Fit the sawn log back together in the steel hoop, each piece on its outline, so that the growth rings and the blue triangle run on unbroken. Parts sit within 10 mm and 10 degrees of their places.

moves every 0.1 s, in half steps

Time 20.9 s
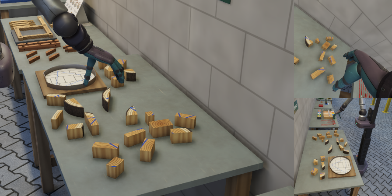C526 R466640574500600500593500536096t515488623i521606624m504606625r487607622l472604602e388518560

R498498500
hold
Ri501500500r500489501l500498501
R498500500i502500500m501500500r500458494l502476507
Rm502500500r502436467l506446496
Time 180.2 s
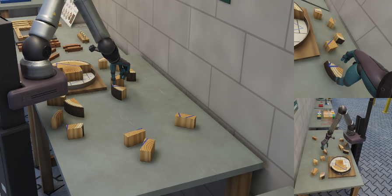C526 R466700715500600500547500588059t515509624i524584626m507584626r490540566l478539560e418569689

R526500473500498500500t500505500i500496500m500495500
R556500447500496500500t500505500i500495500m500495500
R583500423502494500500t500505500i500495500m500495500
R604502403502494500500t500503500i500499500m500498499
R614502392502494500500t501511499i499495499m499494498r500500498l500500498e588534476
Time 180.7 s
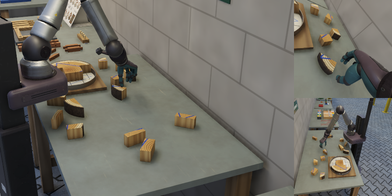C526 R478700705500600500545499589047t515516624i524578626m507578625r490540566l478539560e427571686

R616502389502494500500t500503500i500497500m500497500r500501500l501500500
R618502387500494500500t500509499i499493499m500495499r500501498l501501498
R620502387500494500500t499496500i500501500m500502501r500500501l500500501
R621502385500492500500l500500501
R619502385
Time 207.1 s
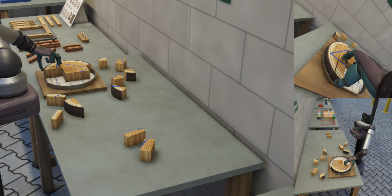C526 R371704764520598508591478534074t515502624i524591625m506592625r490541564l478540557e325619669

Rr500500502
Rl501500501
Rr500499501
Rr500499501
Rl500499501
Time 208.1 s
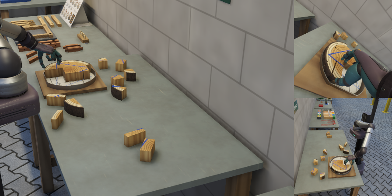C526 R372700763514599505593486534061t515509624i524586625m506584625r490540566l479539560e328614669

R551472434493506523500t500504500i500495500m500495500
R576482403493508521500t500503500i500495500
R592492377494510517500t500505500i500498500m500496500r500500499
R599496364497512510500t500502500i500498500m500499500r499500500
R602498359497512504500t500507499i499495499m500495499r500500499l500501499
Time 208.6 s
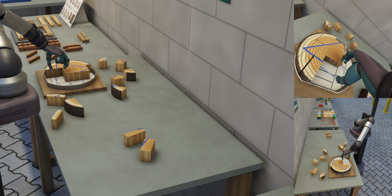C526 R385697746502600501595498530053t515513624i524582625m506581625r490540566l479539560e333597665

R602498357500512500500t500499500i500499500m500501500r500500501l500501500
R602498357500512500500m500501500
R605498355500514500500
R605498355498514500500
R605498355498514500500
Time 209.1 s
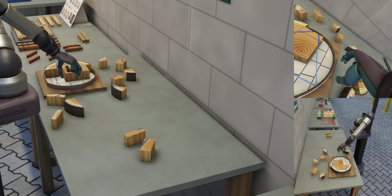C526 R408697716502600501598498521053t515513624i524581625m506581625r490540567l478540560e336586659

R604500357498512500500
R604500357500512500500
R604498357500512500500
R604498357500514500500
R604498357500514500500
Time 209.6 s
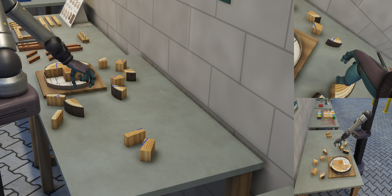C526 R428697688502600500599498512053t515513624i524581625m506581625r490540567l478540560e346580658

R605500355500514500500
R603500355500512500500
R602500357500512500500
R602498357500512498500
R604498357500512498500
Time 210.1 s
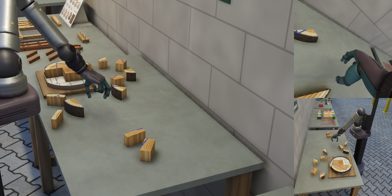C526 R449697660502600500600498504053t515513624i524581625m506581625r490540567l478540560e366576660

R602498357500512498500e635492490
R602498357500514500500e642494479
R603500355500514500500e644496467
R603500355500514500500
R605500355500512500500
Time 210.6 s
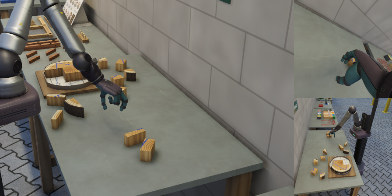C526 R470697633501600500600499495053t515513624i524581625m506581625r490540567l478540560e394574655

R605498355500512500500
R605498355500512500500e627502416
R605498355500514498500e617508409
R603504355498514498500e612514406
R602508357500514498500e605520399
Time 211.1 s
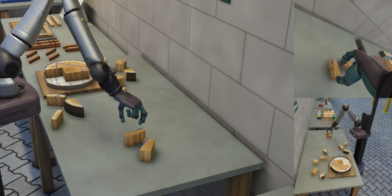C526 R488697608502600500599498488053t515513624i524581625m506581625r490540567l478540560e420574638

R593514367500512500500e594526406
R581518384500510500500e580530418
R561516411e559528437
R541514439498506498500e542524459
R523508465e523516479
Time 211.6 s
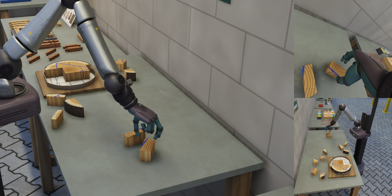C526 R504701586501600500598498481053t515513624i524581625m506581625r490540567l478540560e434579622

Re511510491
hold
R498500498500500500500
hold
hold
hold
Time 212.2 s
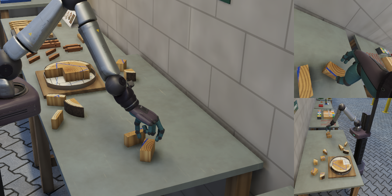C526 R505701585502600499598498481053t515513624i524581625m506581625r490540567l478540560e436580621

hold
hold
hold
R496500501
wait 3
R498498500
hold
hold
R498508500
R498518500
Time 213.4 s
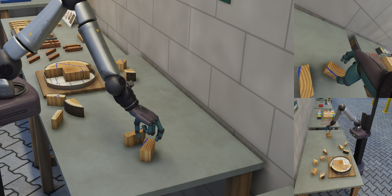C526 R505702585502600499598498481053t515513624i524581625m506581625r490540567l478540560e436580621

R498534500
R498542500t500505500i500495500m500495500
R498546500
R498542500t500505500i500495500m500495500e526546528
R498532500t500504500i500495500m500495500e519538523
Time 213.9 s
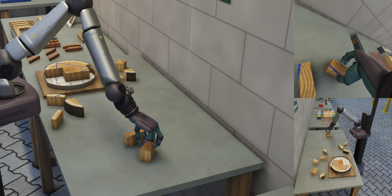C526 R505709585502600499598498481044t515517624i524576625m506576625r490540567l478540560e440587625

R498522500t500504500i500495500m500495500
Rt500504500i500495500m500495500
R498506498t500499500i500498500m500498500
Rt501509498i499496499m500496499r500500498l501500499
Rt501519496i499492498m500492497r500500497l501500497
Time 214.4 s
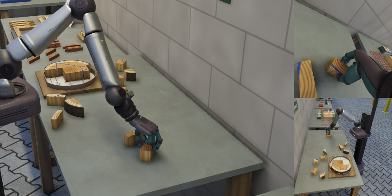C526 R505712585502600499598498481038t515519624i524572625m506572625r490540566l479540559e442591627

Rt502527493i499488497m500489496
Rr500500497
Rt502526493i499487497m499488496r500500497l500500498
Ri498487497l500500498
R498496500r500500497l500500498
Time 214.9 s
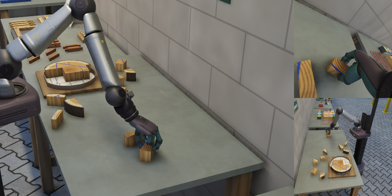C526 R505713585502600499598498481035t515521624i524571625m506571625r490540562l479540556e442591627

R498484500r500500497l501501498
R498468500
R498446500r500501497l500501498
R496428501
R488414513
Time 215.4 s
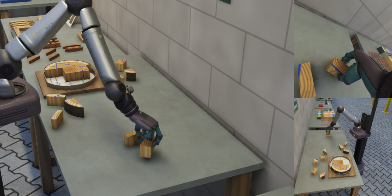C526 R505706585502600499598498481035t515521624i523571625m506571625r490541558l479541553e438584624

R476412531500498500500r499501499l500501498
R451424566500492500500e416426511
R426442601500488500500
R406464626500486500500r500502499
R394480641500486500500
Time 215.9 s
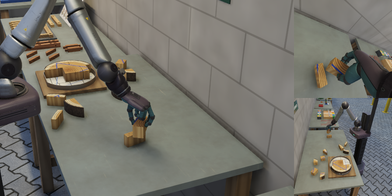C526 R495692599502600499599498486035t515521624i523571625m506571625r490542557l478542551e422571628

R389492644502486500500
R389496644502486500500e384492597
R389500644500486502500e375498590
R389500646500486502500
R389500646500486500500
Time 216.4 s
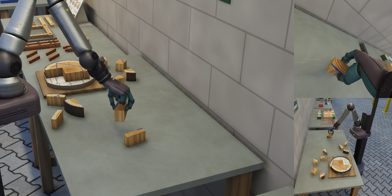C526 R474692628502600500600498495035t515521624i523571625m506571625r490543556l478542551e399569647

R389498646500484500500
R389498644500484500500
R389498646500484500500
R389500644502484500500
R389498646502484500500
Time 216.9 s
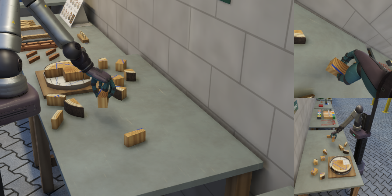C526 R453692657502600500600498505035t515521624i523571625m506571625r490543556l478542551e371571655

R391498647502484502500
R391498647500486502500
R391498647500486502500
R389498644500486500500e424522496
R389498644502484500500
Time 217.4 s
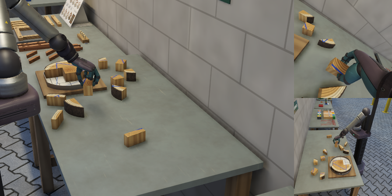C526 R432692686502600500599498515035t515521624i523571625m506571625r490543556l478542551e351575655

R389498644502484500500
R391498645502484500500
R389498646500484500500
R389498644500486500500
R389498644502486500500
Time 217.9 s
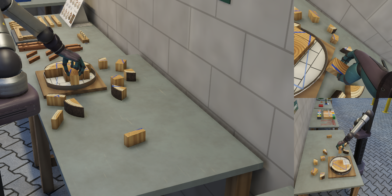C526 R411692716502600500597498525035t515521624i523571625m506571625r490543556l478542551e341580656

R391498645502486502500
R394498643502484502500
R401498630500486500500
R414498613500488500500
R434498584502490500500
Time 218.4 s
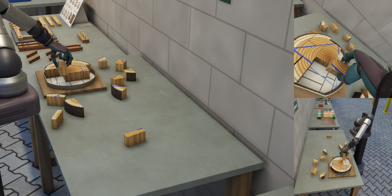C526 R391692743502600500594498534035t515521624i523571625m506571625r490543556l478542551e338590663

R456498557
R476496531
hold
hold
hold
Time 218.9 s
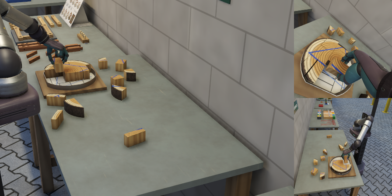C526 R385692751502600501593498537035t515521624i523571625m506571625r490543556l478542551e337594665

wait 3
R501498496
R503498494
hold
hold
R501496496
hold
hold
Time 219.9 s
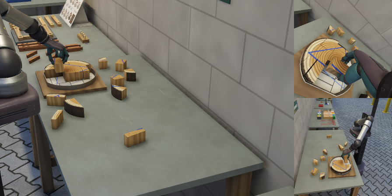C526 R385692751502600501593498537035t515521624i523571625m506571625r490543556l478542551e337593665

R494506501501500494500
R490516503504498488500
R482532500507498479500
R480542495512498469500
R478548495515500464500
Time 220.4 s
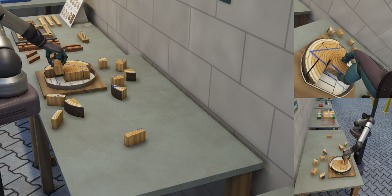C526 R384696751511599504592489537035t515521624i523571625m506571625r490543556l478542551e330600665

R482546500517500464500
R487542504514500470500
R493538505509500479500t501519495i499490498m500491497
R497530504506500487500t500507499i500497499m500497499
R500522502t500499500i500501500m500501500
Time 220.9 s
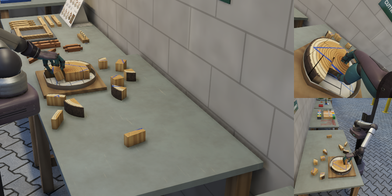C526 R382704752529595511588468535036t515521624i523571625m506572625r490543556l478542551e318617663

Rt500497500i500503500m500503500
R500502498t500496500i500504500m500504500
R500492498
R502488498
R510486501
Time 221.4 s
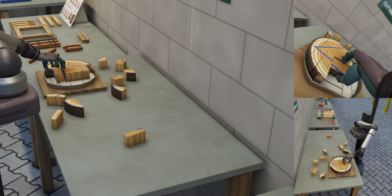C526 R382705753531594512588467535045t514516624i524576625m506576625r490543556l478542551e317619663

R518488504
R520492505r500500501l500500501
R516496504t501500500r500497503l500498504
R510498501t501501500r500498506l500499503
Ri500501500r500500504l501498505
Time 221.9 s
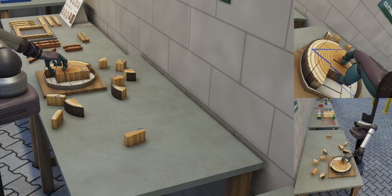C526 R385704754531594512588467535045t515516624i524576625m506576625r490541559l478540554e319618664

Rr500500504l501499504
R502498498
Rr500499503
Rl500500501
R500496498500500502500t500501500r500500501
R502482498494500511500
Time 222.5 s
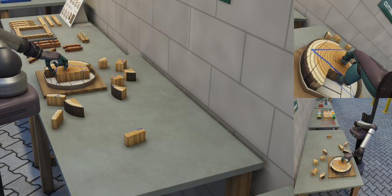C526 R385704754530594512588467535045t515516624i524577625m506576625r490540564l478539558e319618664

R506466499491500523500t500495500i500506500m500507500
R522458499487498533500t500489500i500511500m500512500r500500501l500500501
R541458498485496536500
R577470494485494538500
R612480493485492536500r500500501
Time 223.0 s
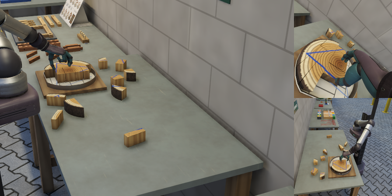C526 R390698754512599504592488538066t515506624i524587625m506588625r490541565l478539559e334602668

R641490491490492527500l501500501
R653494489494490515500
R655496487499490506500
R655496485500488502500
R657496485500488500500
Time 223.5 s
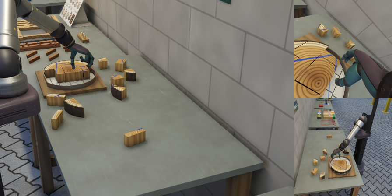C526 R418697752500600500590500545067t515505624i524588625m506588625r490541566l479539560e360594673

R660498484500490500500
R659502486502490500500
R657508485502490500500
R643514485502490498500
R625518487500492498500
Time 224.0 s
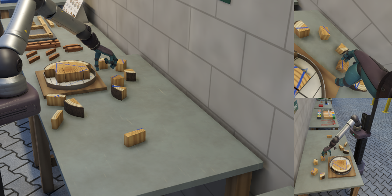C526 R449699749499600499586501551067t515505624i524588625m506588625r490541566l479539560e384595674

R594516489
R566514491502496500500
R537508493
hold
hold
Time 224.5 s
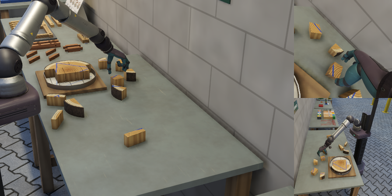C526 R462701748500600500585500553067t515505624i524588625m506588625r490541566l479539560e395598674

hold
hold
R500510498
R500520500
R498536500
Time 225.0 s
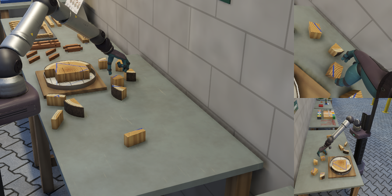C526 R462703748500600500585500553067t515505624i524588625m506588625r490541566l479539560e396599674

R498546500500498500500t500505500i500494500m500495500
R498548498
R500546498t500505500i500494500m500495500
R500534498t500505500i500495500m500495500
R500524498t500504500i500495500m500495500
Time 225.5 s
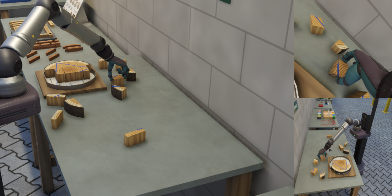C526 R462712749499600500584500554054t515511624i524580625m506581625r490541566l479539560e396605677

Rt500499500i500495500m500495500
Ri500501500m500495500
Rt500505500i500499500m500499500
Rt501517498i499494499m500496499r500500498l500500498
Rt502527496i499489499m500492498r500500497
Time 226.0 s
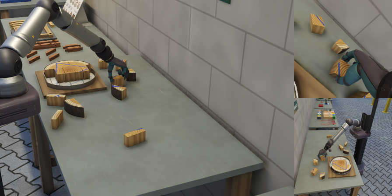C526 R462713749500600500584500554050t515513624i524578625m506579625r490541565l479539559e396606677

Rt502527495i499487498m500489497l501500497
Rt502527495i499485498m500486497r500500497
Rr500500497l501500497
hold
R499486496r500500497l500500498
R499470496l500500498
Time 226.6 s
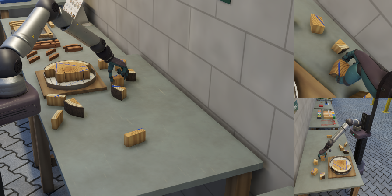C526 R462713749500600500584500554049t515513624i524577625m507578625r490540561l479539555e396606677

R490444497500490498500
R478424495500474500500r500501497l500501498
R459414488500448500500
R440414484500422502500
R424426481500402500500
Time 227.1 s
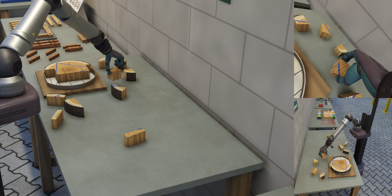C526 R457701747499600499570501571049t515513624i524577625m507578625r490541557l479540552e402593668

R414440482500390500500r499501499l500501499
R409456486502386500500
R407468485504382501500
R409478486504382501500
R409482484504380503500
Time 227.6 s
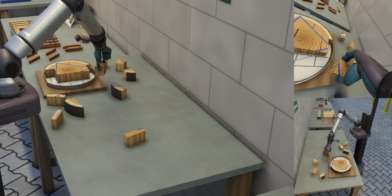C526 R439694744500600498502502600049t515513624i524577625m507577625r490542556l478541551e431591646

R411486484504380503500e608618448
R412490482504380503500
R412492480503382505500
R410494480501382504500
R410498480501380504500
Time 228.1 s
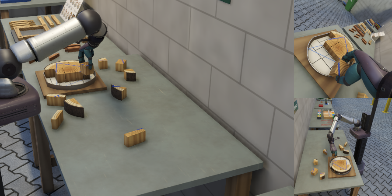C526 R422692741501600499429501571049t515513624i524577625m507577625r490542556l478541551e445611641

R408500479499380504500
R406500479500380502500
R406500479500382502500
R414498480500392502500
R426498482498406502500
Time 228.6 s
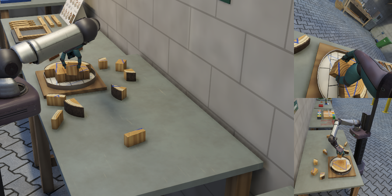C526 R404693738501600501400501498049t515513624i524577625m507577625r490542556l478541551e438621656

R443498486498428502500
R459498488498448500500
R477498493500470500500
R489498494
R497498495500494500500
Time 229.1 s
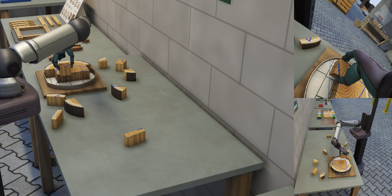C526 R396693737500600500407500464049t515513624i524577625m507577625r490542556l478541551e430623664

hold
hold
R498498498
hold
R494506501
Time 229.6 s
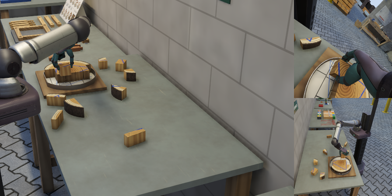C526 R396693737500600500407500463049t515513624i524577625m507577625r490542556l478541551e430624665

R491516505500502500500
R491530505e495528507
R494542503
R498550502
R497552504
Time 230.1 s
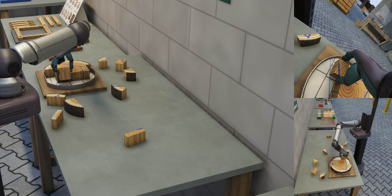C526 R395700738500600500407500464049t515513624i524577625m507577625r490542556l478541551e429628666

R495548505
R495542505t501522496i499489498m499490497r500501499
R495532503t500509499i500496499m500496499r500501500
R498522500t500499500i500501500m500501500r500499500
Rt500497500i500503500m500503500r500499500
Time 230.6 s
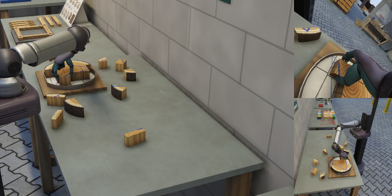C526 R394707739500600500407500464052t515511624i524579625m507579625r490542556l478541551e427633668

R500504498t500495500i500505500m500505500
Rt500494500i500508500m500508500r500499502l501498502
Rt500497500i500506500m500506500r500499506l500498505
Rm500503500r500499505l501498505
Rt500501500l500499503
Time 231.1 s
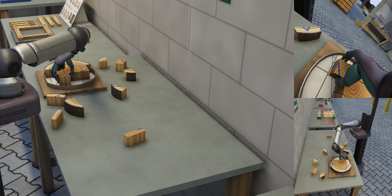C526 R394708739500600500407500464064t515507624i524586625m507586625r490540561l479539556e427633668

Rr500500502l500500502
Rr500500502l500500502
Rr500500502
Rr500500502l501500502
Rr500500502
Rr500500502
R500494498l500500501
R500476498r500500501
R501452496t500495500i500505500m500505500
